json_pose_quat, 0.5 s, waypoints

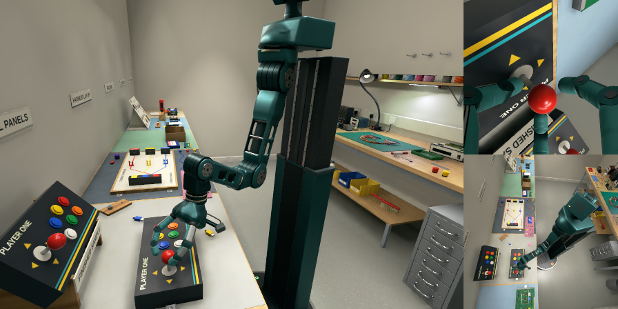R 516 171 97, 65 35 -67, 60 30 74, 49, tips 0 -32 152, 28 16 152, -28 16 152. Base. Camera 639 679 553, -48 -81 -33, -87 50 4
{"arm": {"position": [0.516, 0.171, 0.097], "rotation": [0.205, 0.477, 0.781, 0.347], "gripper": 0.049, "thumb": [0.000, -0.032, 0.152], "index": [0.028, 0.016, 0.152], "middle": [-0.028, 0.016, 0.152]}, "base": [0.000, 0.000, 0.000]}

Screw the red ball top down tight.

{"arm": {"position": [0.519, 0.171, 0.096], "rotation": [-0.005, -0.001, 0.916, 0.402], "gripper": 0.048, "thumb": [0.000, -0.033, 0.152]}}
